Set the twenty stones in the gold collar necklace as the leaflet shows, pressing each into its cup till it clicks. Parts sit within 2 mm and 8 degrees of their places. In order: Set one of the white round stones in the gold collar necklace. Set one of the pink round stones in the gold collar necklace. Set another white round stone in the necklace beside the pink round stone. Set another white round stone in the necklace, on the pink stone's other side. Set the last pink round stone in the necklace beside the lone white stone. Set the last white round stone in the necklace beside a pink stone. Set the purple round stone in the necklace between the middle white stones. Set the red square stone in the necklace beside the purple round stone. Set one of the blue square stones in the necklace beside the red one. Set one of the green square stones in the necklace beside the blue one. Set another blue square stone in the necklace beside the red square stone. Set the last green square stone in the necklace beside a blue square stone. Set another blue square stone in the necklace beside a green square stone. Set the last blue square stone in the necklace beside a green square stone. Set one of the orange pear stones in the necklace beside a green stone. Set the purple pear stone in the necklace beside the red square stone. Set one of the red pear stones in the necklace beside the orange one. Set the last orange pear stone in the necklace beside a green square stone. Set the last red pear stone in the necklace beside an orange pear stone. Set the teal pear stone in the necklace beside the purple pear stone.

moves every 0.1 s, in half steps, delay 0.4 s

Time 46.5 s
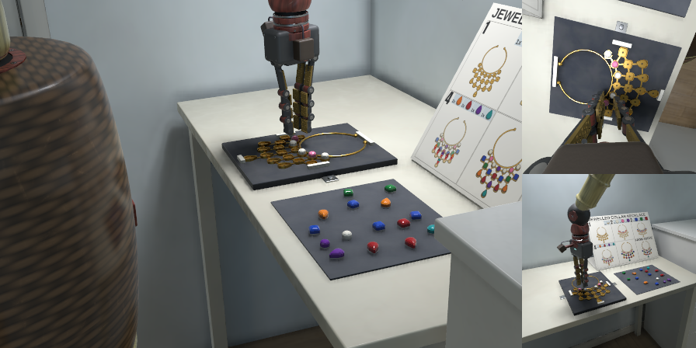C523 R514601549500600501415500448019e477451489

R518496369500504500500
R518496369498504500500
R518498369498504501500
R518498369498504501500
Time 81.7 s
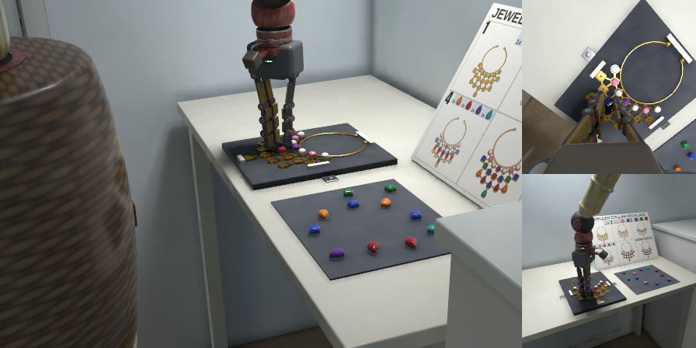C523 R505607549500600500588500453018e472453491

R555490396500478500500
R559494387498476500500
R560502383498474500500
R559506387498474500500
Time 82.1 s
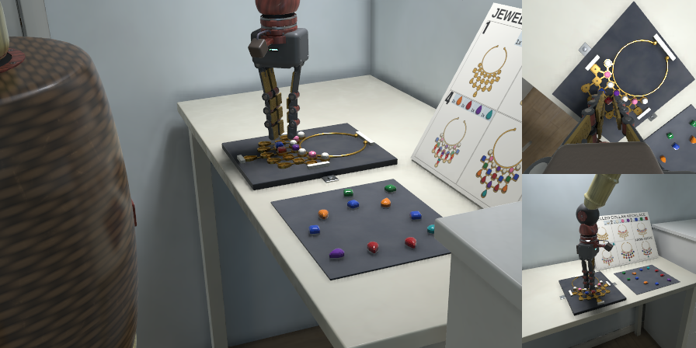C523 R510601540500600500591500459018e476446485

R553512397500476500500
R545512414500480498500
R531512437499486498500
R519508461499492498500
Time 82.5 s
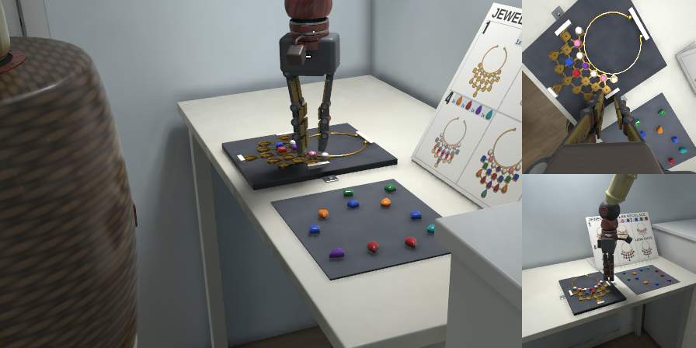C523 R522601518499600500597501476021e486442473

R508504481498496500500
R502500492
hold
hold
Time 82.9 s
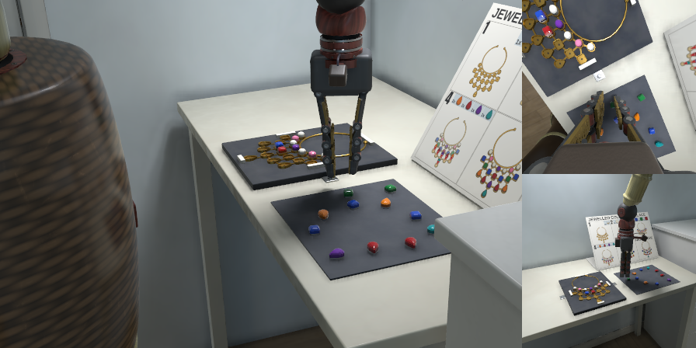C523 R531604502500600501599501488021e492443466

R499504494500494500500
R500514492500488500500
R498522491500490500500
R499522496
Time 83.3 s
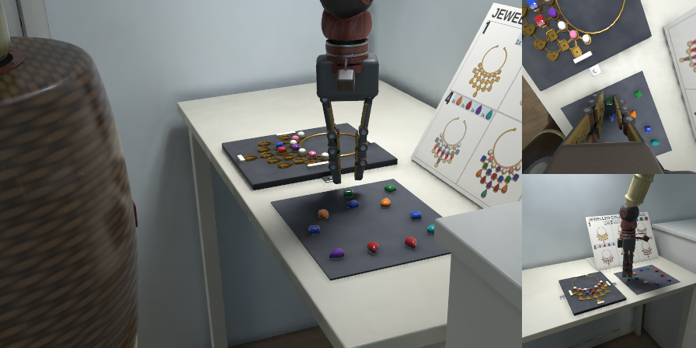C523 R531605501499600500599501490021e493443466

R499516498
R499506498
R499500498
hold
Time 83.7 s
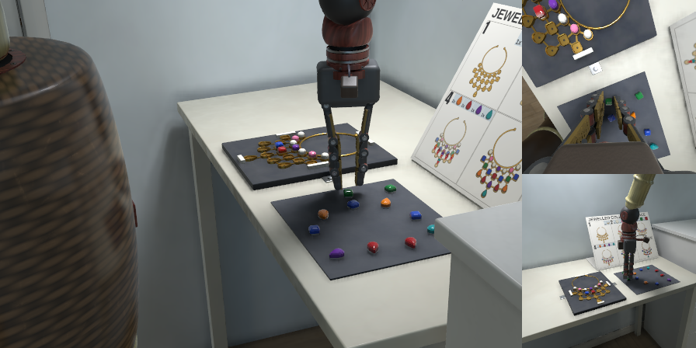C523 R531608500499600500600501495021e494446467

R500496498500500498479
hold
R499496498
hold
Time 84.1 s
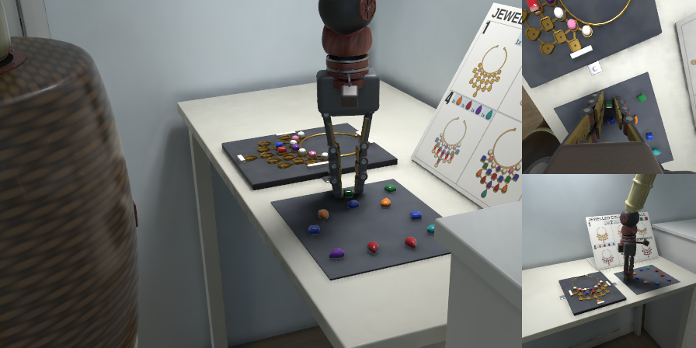C523 R531610500499600500600501495021e494447467

hold
hold
hold
hold
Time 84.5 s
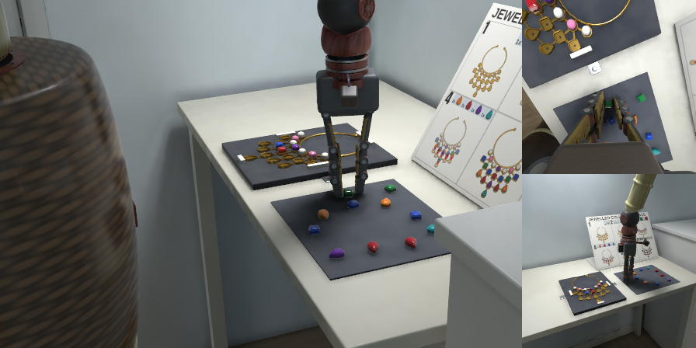C523 R531610500500600500600500495017e494447467

hold
hold
R499480498
R498464500
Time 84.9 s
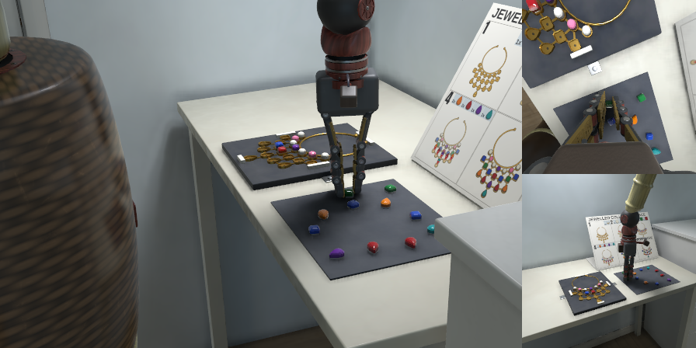C523 R531610500500600500600500495014e494447467

R492450515500498500500
R483452531500494502500
R472458557500490500500
R464470576500488500500
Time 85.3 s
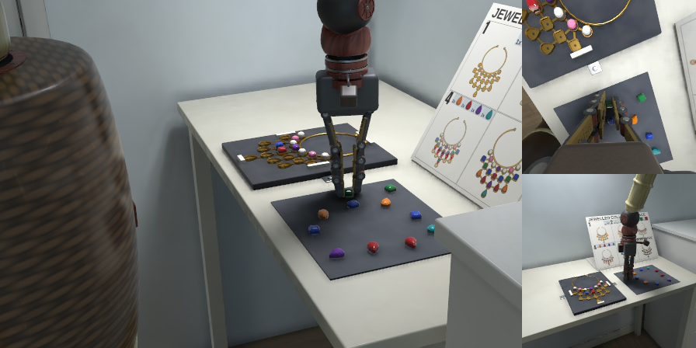C523 R531608500500600500600500495014e493444466

R457482595500484500500
R451490604502482500500
R446496607501482502500
R450494609502482500500
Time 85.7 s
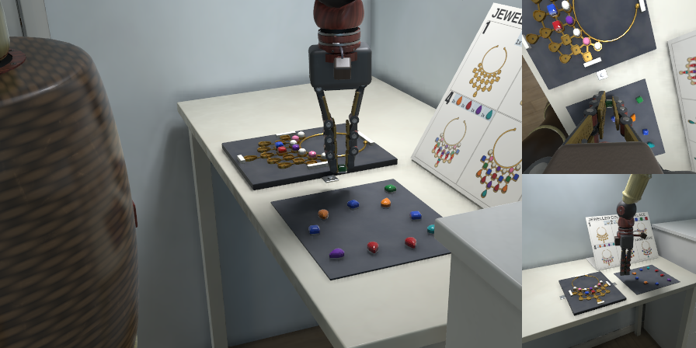C523 R527600508500600500600500500014e487440471

R450494608502482500500
R451494604502482500500
R454496592502484500500
R461496579502486500500
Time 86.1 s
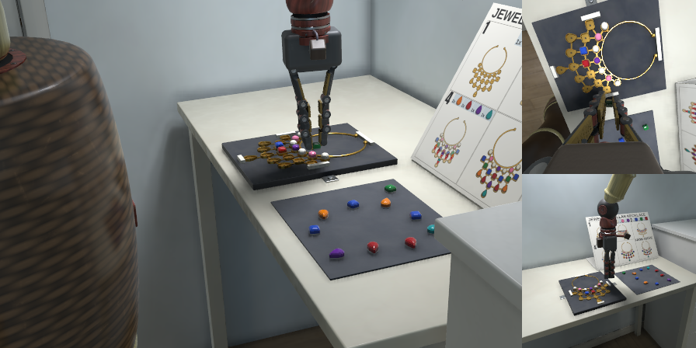C523 R516599533500600499599500514014e479444482

R473496555502490500500
R484494533502494500500
R493496513
hold
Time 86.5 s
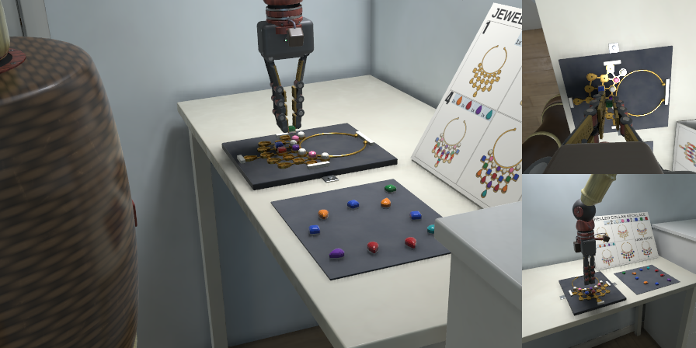C523 R508599551500600499597500524014e472450491

Re504506509
hold
hold
hold
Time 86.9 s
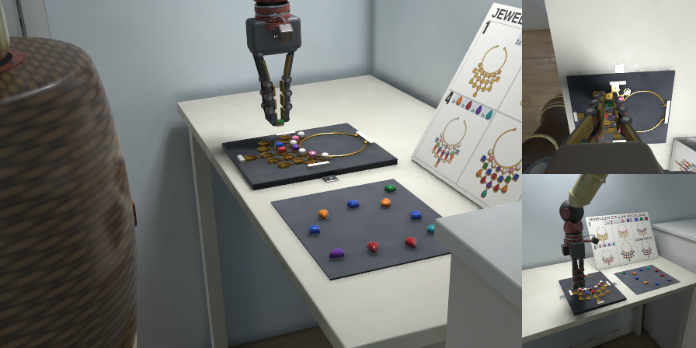C523 R505599558500600499596500528014e470452493

hold
hold
R499516498500498500500
R499536498
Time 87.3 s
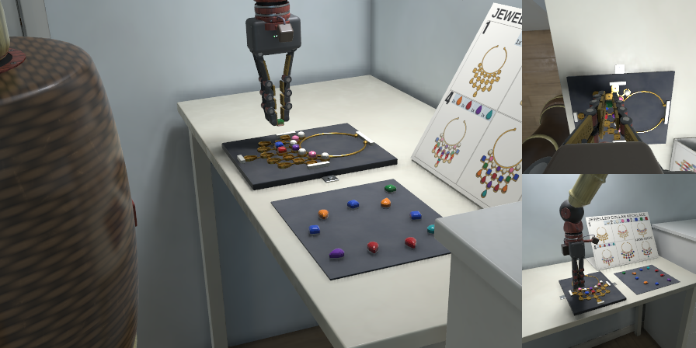C523 R505599558500600500596500528014e471452493

R499540496
R500524498
R500510498
R497506495
R499502498
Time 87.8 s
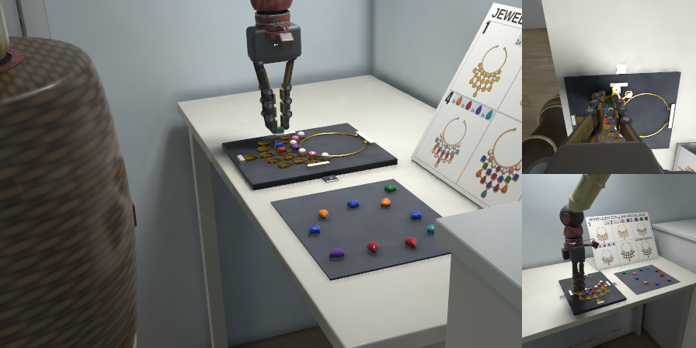C523 R505605558500600499596501529014e471457495

R499502498
hold
hold
R499508498
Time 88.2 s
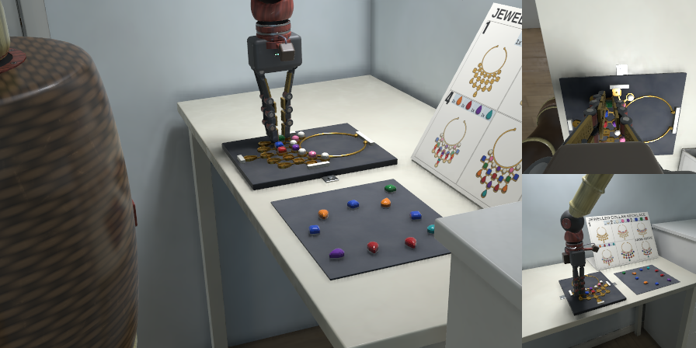C523 R505607558500600500596500529014e472459495

R499516498
R499518498
hold
hold
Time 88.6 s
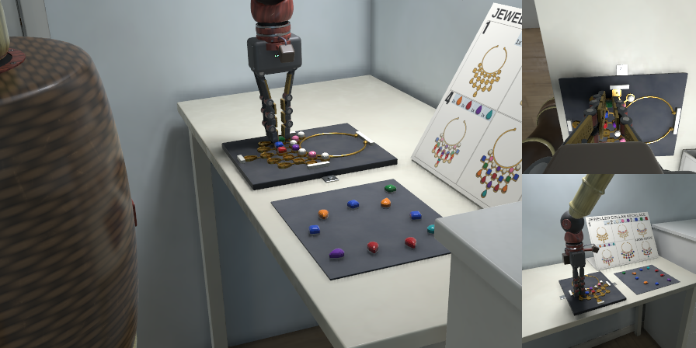C523 R505608558500600499596500529014e472459495

R499506496
R499498496502500500510
R499496496502500500504
hold
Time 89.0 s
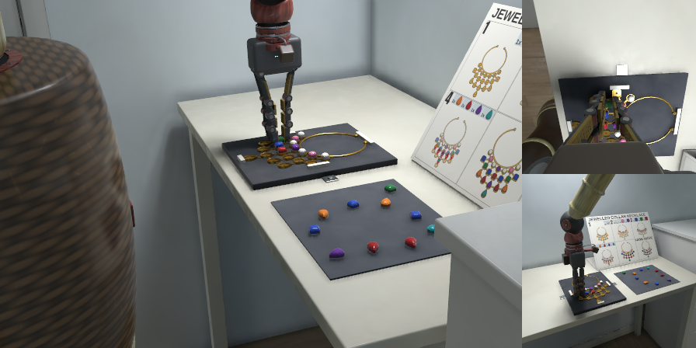C523 R505608558500600499596500529014e472461496

hold
hold
hold
R499492498
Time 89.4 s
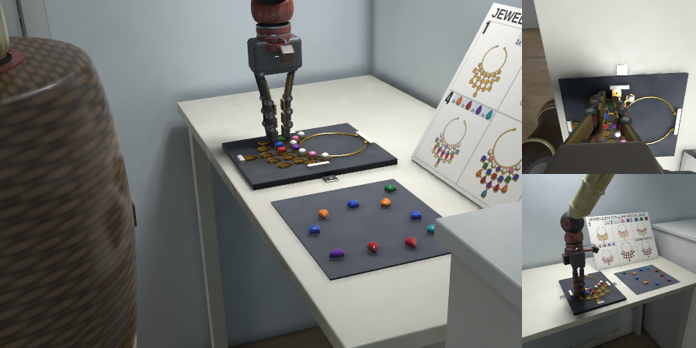C523 R505608558500600500596500529015e472459495

R499482498
R501468496500500500504
R508464481500496500500
R519468463500494500500
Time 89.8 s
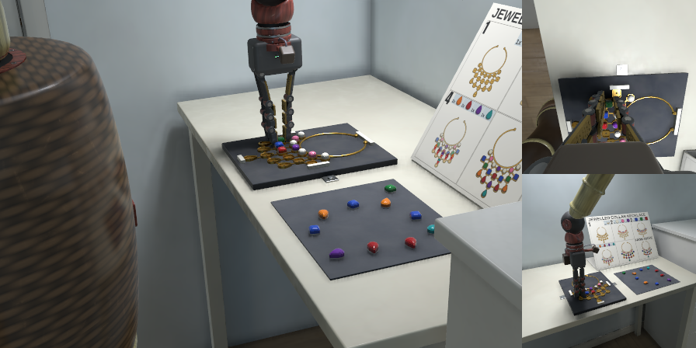C523 R505608558500600500596500529018e472459495

R535476436500490500500
R548482417500486500500
R557488398500480500500
R563492389500478500500
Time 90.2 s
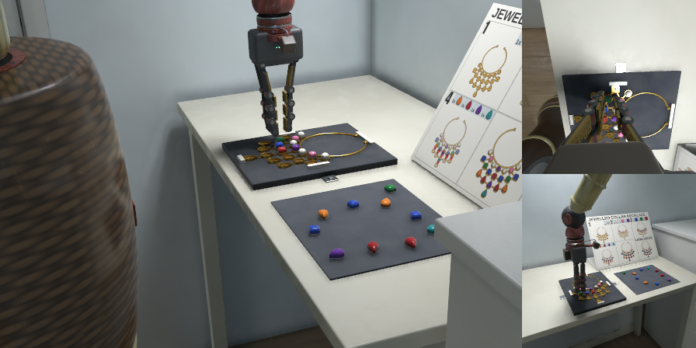C523 R507602555500600500595500531018e472453493

R564496384498478500500
R564498384498480500500
R564496385498480500500
R566496384499478498500
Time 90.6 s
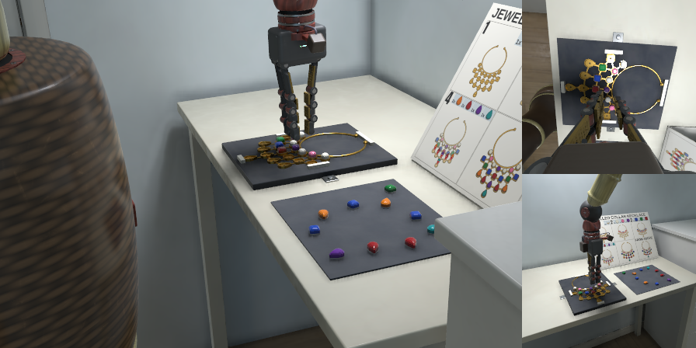C523 R518600536500600501590500543022e480446483

R566498384499478498500
R566500384498480500500
R566502386498480500500
R563506387498478500500
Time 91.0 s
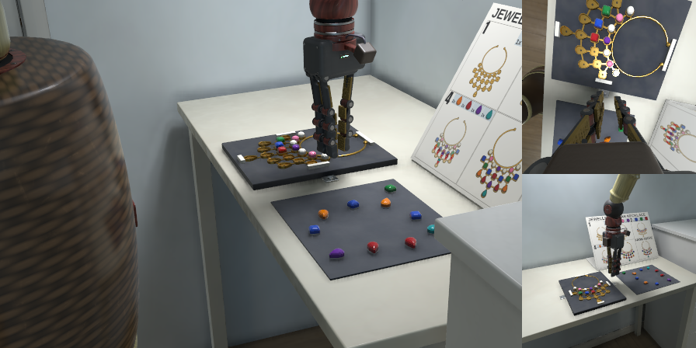C523 R532600512500600500583500556022e490442471

R557510398499480498500
R549512415499484498500
R533512438498490500500
R521510462498494500500
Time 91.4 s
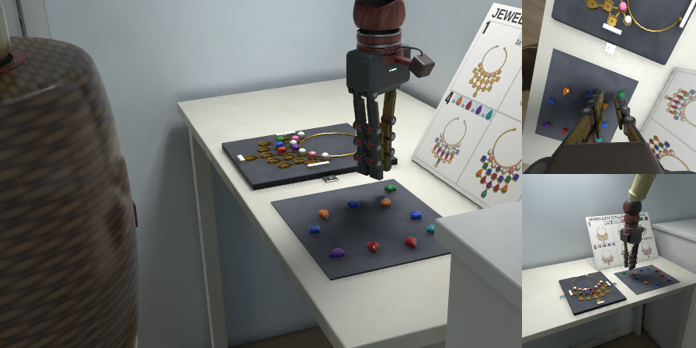C523 R545601489499600500574500568022e500441457

R510504482
R504500493500498498500
R499496498
hold
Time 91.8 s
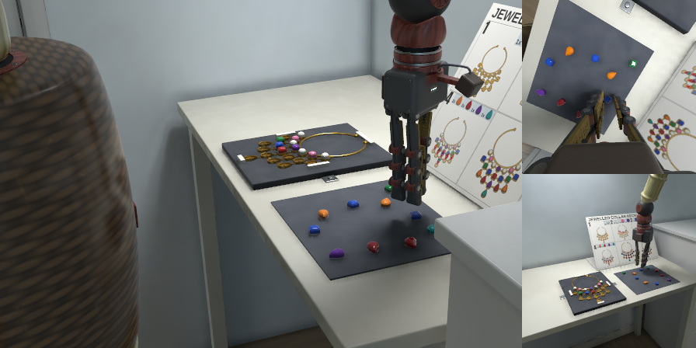C523 R553604476499600500568500574022e506444450

R498498500
R498508500500502500500
R498518501500504500500
R498522501500504500500
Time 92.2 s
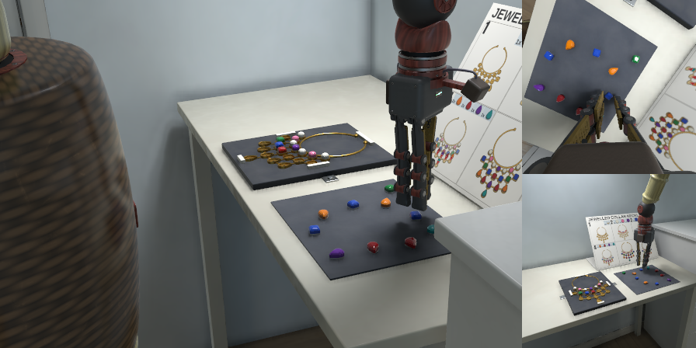C523 R553604475500600500567500574022e506444449

R498520500
R500514498
R499506498
hold
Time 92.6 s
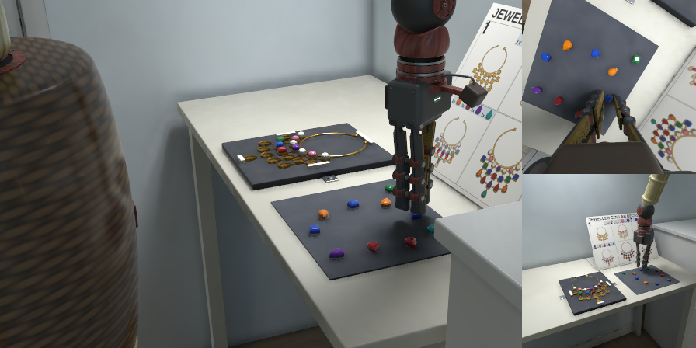C523 R553608476500600500568500573022e507447450

R499498498
hold
R499498498500500500478
hold
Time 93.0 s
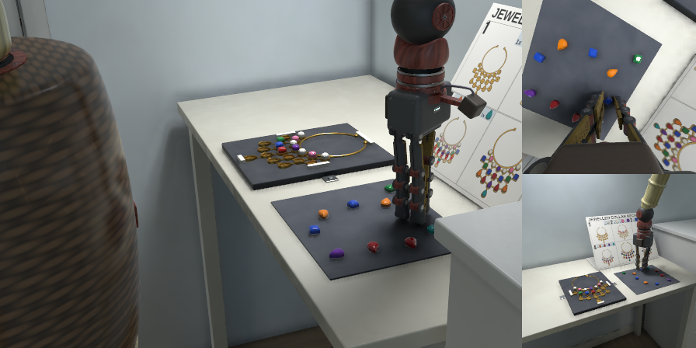C523 R553610476500600500569500573022e507448450

hold
hold
hold
hold
hold
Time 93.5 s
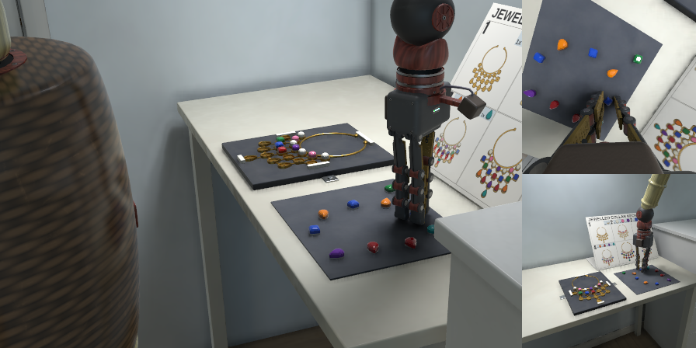C523 R553610476500600500569500573022e507449451

hold
hold
hold
hold
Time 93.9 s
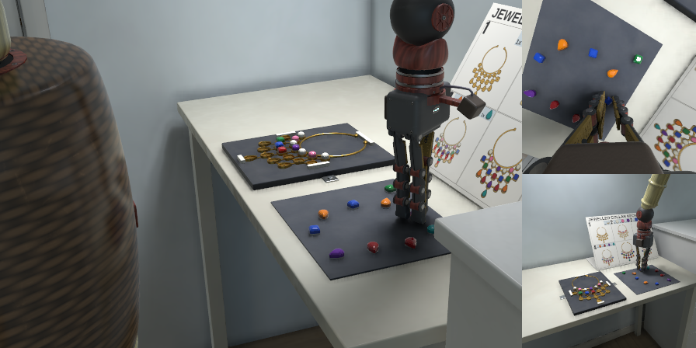C523 R553610476500600500569500573015e507449451

hold
R499480498
R498462500
R489450512500498500500
R477450528500496500500
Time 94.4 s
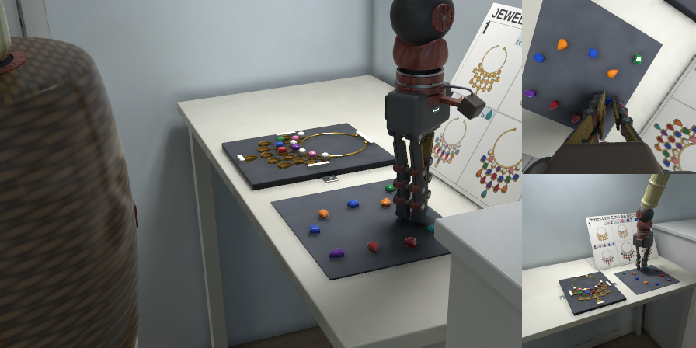C523 R553610476500600500569500573014e507449451

R462458549500494500500
R449468568500492500500
R437482584500490502500
R429490592500488502500
